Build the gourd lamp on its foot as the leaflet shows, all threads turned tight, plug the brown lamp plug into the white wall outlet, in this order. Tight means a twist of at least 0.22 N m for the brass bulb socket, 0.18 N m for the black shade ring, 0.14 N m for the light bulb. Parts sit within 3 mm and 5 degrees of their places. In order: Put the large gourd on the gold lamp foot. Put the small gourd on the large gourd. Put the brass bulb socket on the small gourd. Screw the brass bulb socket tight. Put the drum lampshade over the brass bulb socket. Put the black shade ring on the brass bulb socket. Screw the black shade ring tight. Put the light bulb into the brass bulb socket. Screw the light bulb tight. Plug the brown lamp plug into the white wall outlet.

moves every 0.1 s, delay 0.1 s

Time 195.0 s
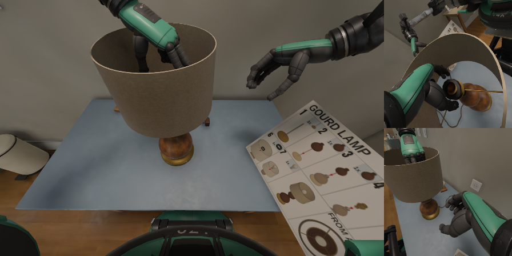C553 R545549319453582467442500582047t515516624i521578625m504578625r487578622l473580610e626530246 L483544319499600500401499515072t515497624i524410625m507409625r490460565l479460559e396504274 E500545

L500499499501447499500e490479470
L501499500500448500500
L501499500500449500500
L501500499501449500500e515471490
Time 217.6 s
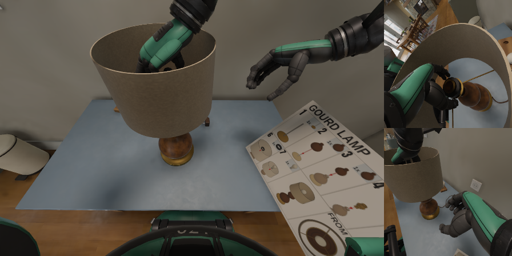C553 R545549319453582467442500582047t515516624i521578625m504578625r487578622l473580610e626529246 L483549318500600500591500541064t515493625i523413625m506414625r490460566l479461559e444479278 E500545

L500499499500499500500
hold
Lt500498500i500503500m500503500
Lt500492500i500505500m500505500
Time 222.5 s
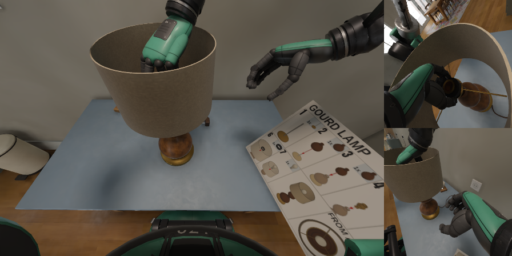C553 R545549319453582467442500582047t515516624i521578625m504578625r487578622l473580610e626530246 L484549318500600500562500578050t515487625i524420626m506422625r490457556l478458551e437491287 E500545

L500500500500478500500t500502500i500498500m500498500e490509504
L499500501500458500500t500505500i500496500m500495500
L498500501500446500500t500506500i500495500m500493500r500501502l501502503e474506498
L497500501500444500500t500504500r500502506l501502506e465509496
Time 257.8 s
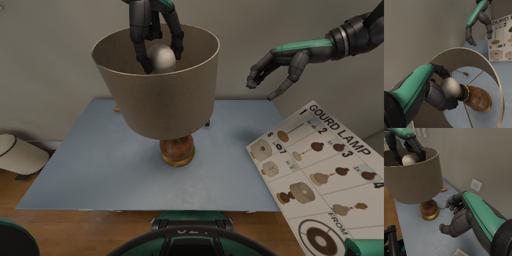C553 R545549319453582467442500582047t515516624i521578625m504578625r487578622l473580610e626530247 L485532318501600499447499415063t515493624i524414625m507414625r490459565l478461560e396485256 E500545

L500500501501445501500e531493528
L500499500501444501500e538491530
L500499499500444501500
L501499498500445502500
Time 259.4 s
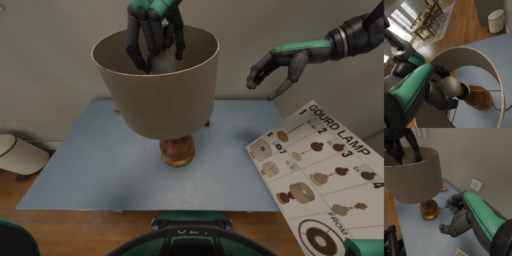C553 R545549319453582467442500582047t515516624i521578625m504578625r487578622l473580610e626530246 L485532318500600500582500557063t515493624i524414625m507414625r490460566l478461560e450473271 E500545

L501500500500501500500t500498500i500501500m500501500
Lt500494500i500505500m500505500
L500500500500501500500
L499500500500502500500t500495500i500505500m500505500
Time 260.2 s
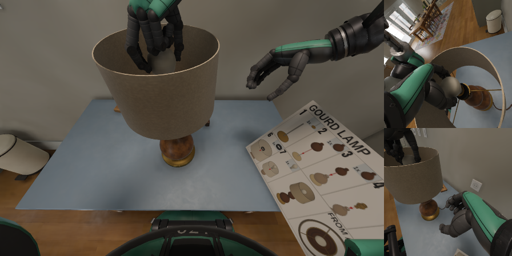C553 R545549319453582467442500582047t515516624i521578625m504578625r487578622l473580610e626530246 L485532317500600500584500554055t515487624i524417626m506417625r490460566l478461560e450473271 E500545

L498500500500555500500t500487499r500500497l501499497
L499499500501557500500t501486499i499509500m500509499r500500497
L499500500501556500500i500508499r500500497l501500498e458501495
L500500500501556500500r500500497l500500498
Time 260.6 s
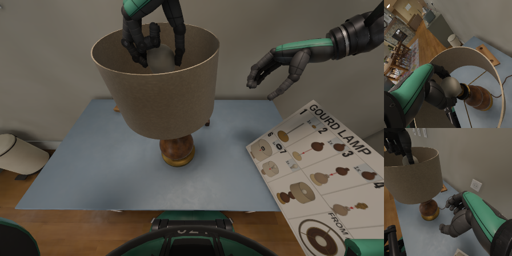C553 R545549319453582467442500582047t515516624i521578625m504578625r487578622l473580610e626530246 L484532318500600500599500485052t515486624i523419626m506419625r490460562l479460556e439471268 E500545

L500500501500557500500t501485498r500500497l500500498
L500500501500557500500
L501500502501557500500t502485498r500499497l500499498e444530501
L501500502501556500500
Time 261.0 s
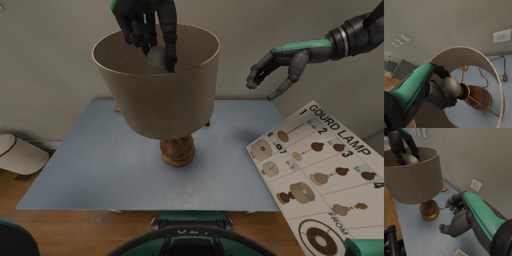C553 R545549319453582467442500582047t515516624i521578625m504578625r487578622l473580610e626530247 L484532318500600499556499417052t514486625i524420625m506419625r490460559l479460554e418476267 E500545

L500500502500556500500
L501500502500557500500m500507498r500499499l500499498e458537494
L501500502500557499500
L501500502500557499500
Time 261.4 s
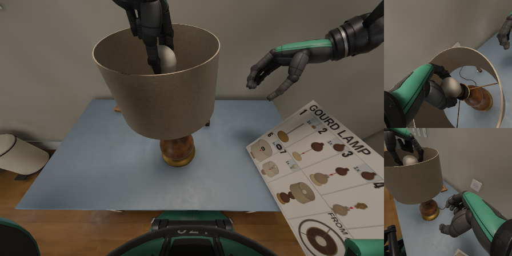C553 R545549319453582467443500582047t515516624i521578625m504578625r487578622l473580610e626530246 L485532318499600500478500402052t514487624i524420625m506420625r490459557l478459552e398491266 E500545

L500500502500557499500i500505500m500505499r499499499e485530505
L501500502500557499500
L501500501500557499500
L501500501499557499500
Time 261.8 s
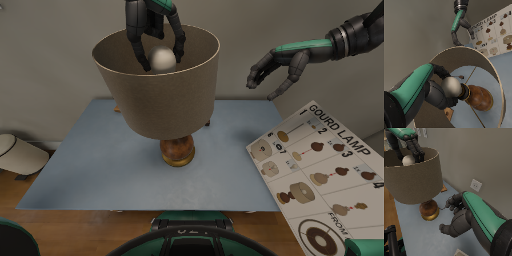C553 R545549319453582467443500582047t515516624i521578625m504578625r487578622l473580610e626530247 L484532318499600501414500449052t516487625i524420626m507420625r490458556l478458551e391504268 E500545

L501500501499558500500e525513532
L501500501499558500500t499485498i499508499m499507499r500499500
L501500500498558500500e539505533
L501500500498558500500
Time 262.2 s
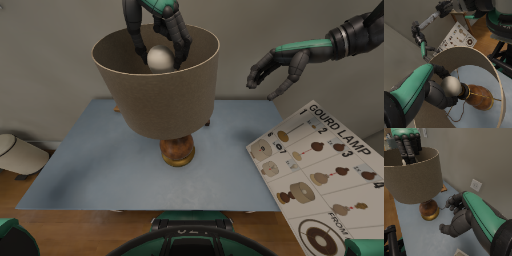C553 R545549319453582467442500582047t515516624i521578625m504578625r487578622l473580610e626530246 L484532318500600502404499528052t517486624i524418626m507419625r490457556l478458551e399510280 E500545

L501500499499558501500t497487498m500508498e547498526
L500500499499556501500e547494521
L501500499499548501500e539482510
L502500499499539501500e535457496
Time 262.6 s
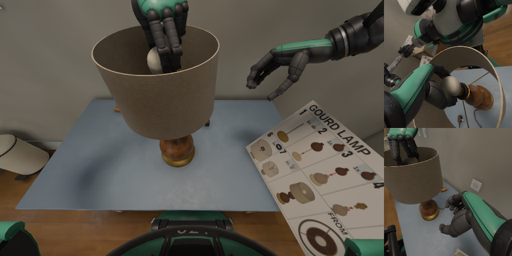C553 R545549319453582467442500582047t515516624i521578625m504578625r487578622l473580610e626530246 L485532318501600501455499589052t515485624i524418626m506418625r490457556l478458551e417510291 E500545

L501500498499534502500e535438481
L500499499500526501500e534445479
L500498500500513501500
Le508490495
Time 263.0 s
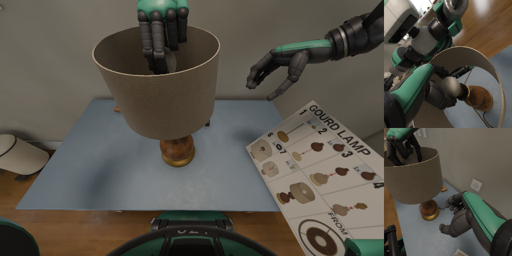C553 R545549319453582467442500582047t515516624i521578625m504578625r487578622l473580610e626530247 L485533318500600500502500600051t514486624i524419625m506419625r490457556l478458551e430491286 E500545

hold
hold
hold
Lt501492500i500504500m500504500
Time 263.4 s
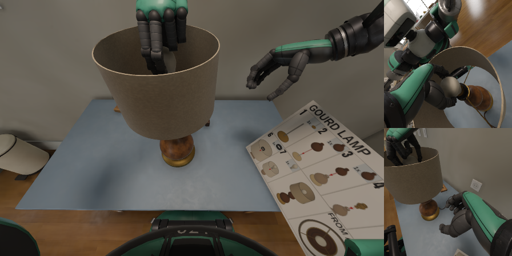C553 R545549319453582467442500582047t515516624i521578625m504578625r487578622l473580610e626530246 L485533318500600500505500600052t514486624i524419625m506419625r490457556l478458551e432488285 E500545

Lt500499500i500501500m500501500
L500499500500497500500t500501500i500499500m500499500
L500499500500491500500t500501500i500499500m500499500
L500500501500475500500t500502500i500498500m500498500e480510502
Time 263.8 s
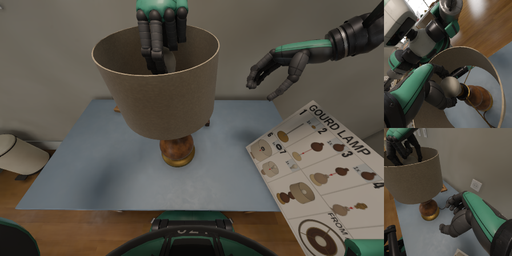C553 R545549319453582467442500582047t515516624i521578625m504578625r487578622l473580610e626530246 L485533318500600500502500600055t514487624i524418626m506417626r490457556l478458551e432488285 E500545

L499500501499458500500t500503500i500497500m500498500e461522502
L498500501499448500500t500503500i500497500m500497500e450529499
L497500500500445500500t500503500r500502503l500501504e447530493
L498499499500445499500t501502500m500499500l500501503e448531488
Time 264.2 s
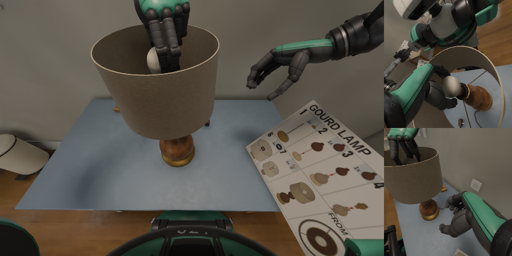C553 R545549319453582467443500582047t515516624i521578625m504578625r487578622l473580610e626530246 L485533318499600500446500584060t514490624i524414626m506415626r490457556l478459551e419495285 E500545

L499499499500445499500r500503504l501503504
L500498500500445499500r500501505l501501504
L501499500500446499500
L501499499500446499500r500500504l500499503
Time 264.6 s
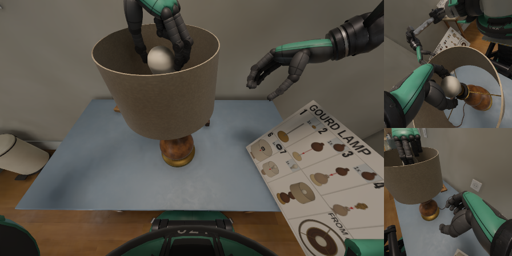C553 R545549319453582467442500582047t515516624i521578625m504578625r487578622l473580610e626530246 L484532318499600500402499521062t515492624i524414626m506414626r490460562l478461556e400502277 E500545

L500500499500446500500l500500502e481484467
L500499499501446500500r500500502
L501499499501446500500l501500501
L502499499501445500500r500500501l501500501
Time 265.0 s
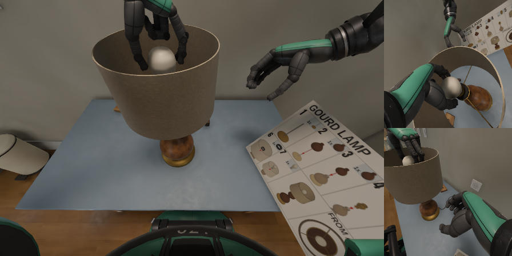C553 R545549319453582467442500582047t515516624i521578625m504578625r487578622l473580610e626530246 L484532318500600499415499447062t515492624i524414626m506414626r490460565l478461559e392497264 E500545

L501500499501445500500e515474492
L500500499501446500500e520481505
L500500500501446500500e528485517
L500499500500445501500
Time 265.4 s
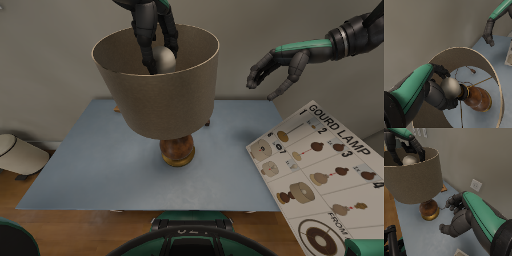C553 R545549319453582467442500582047t515516624i521578625m504578625r487578622l473580610e626530247 L484532318501600500477500403062t515492624i524414626m506414626r490460566l479461560e397487261 E500545

L501499499500445501500
L501499498500445501500
L500499499500446502500
L499500499500446502500e552483508
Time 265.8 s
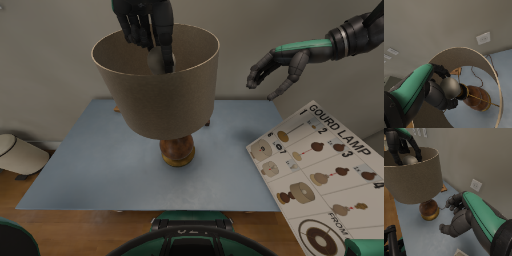C553 R545549319453582467442500582047t515516624i521578625m504578625r487578622l473580610e626530247 L485532318501600500552499415062t515492624i524414626m506414626r490460566l479461560e414478267 E500545

L500500499500445501500e552485504
L500500499500445501500
L500499500499446501500e541499508
L500500500499446501500
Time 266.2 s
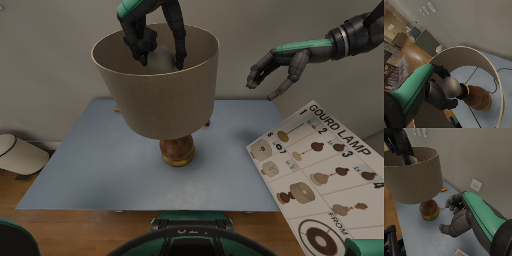C553 R545549319453582467442500582047t515516624i521578625m504578625r487578622l473580610e626530246 L484532317500600501597500476062t515492624i524414626m506414626r490460566l479461560e434473270 E500545

L500499500499447500500e529505509
L500500500499450500500e527501503
L500500500499454500500e533495492
L501499500500467500500e530494488
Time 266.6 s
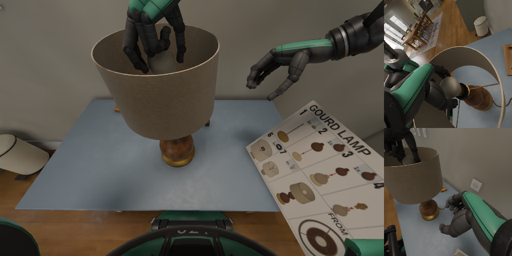C553 R545549319453582467442500582047t515516624i521578625m504578625r487578622l473580610e626530246 L484533317500600500587500549062t515492624i524414626m506414626r490460566l479461560e447474272 E500545

L501498500501484500500
L500499500500496500500
hold
Lt500499500m500501500
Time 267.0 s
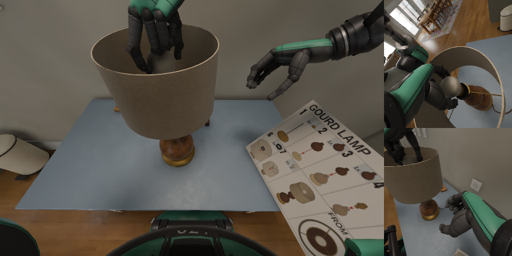C553 R545549319453582467442500582047t515516624i521578625m504578625r487578622l473580610e626530246 L485532318500600500574500567062t515492624i524414626m506414626r490460566l479461560e454472269 E500545

Lt500495500i500506500m500505500
Li500510500
L500500499500501500500t500495500i500505500m500505500
Lt500496500i499498500m500501500
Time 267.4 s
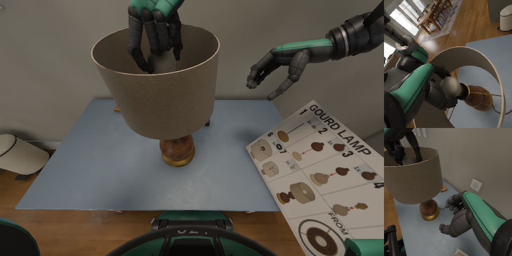C553 R545549319453582467442500582047t515516624i521578625m504578625r487578622l473580610e626530246 L485532318500600500574500567055t515488624i525418626m506418626r490460566l479461560e454472270 E500545

L501499500500502500500i499502500m500502500
L501499500500503500500t500490499i499506499m500505499r500500498l500500498
L500500499500516500500t501484498i499511499m500509498r500500497e486502505
L499500498500535500500t500484498i499511499r500500497l501500497e477500504
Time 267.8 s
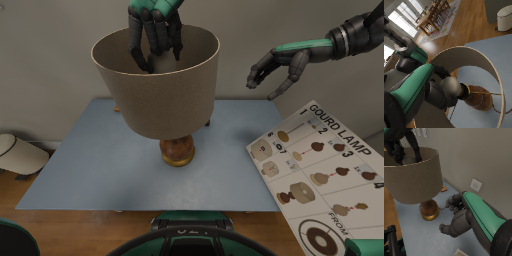C553 R545549319453582467442500582047t515516624i521578625m504578625r487578622l473580610e626530246 L485532318500600500578500563053t516486624i524418625m506419626r490460565l479461559e454472269 E500545

L499500499500548500500t500483498i499512499m500510498r500500497
L499500498500553500500i499511499m500509498r500500497l501499498e473495494
L499500498501554500500i499510499r500500497l500500498e465498496
L499500499501553500500r500500497l500500498
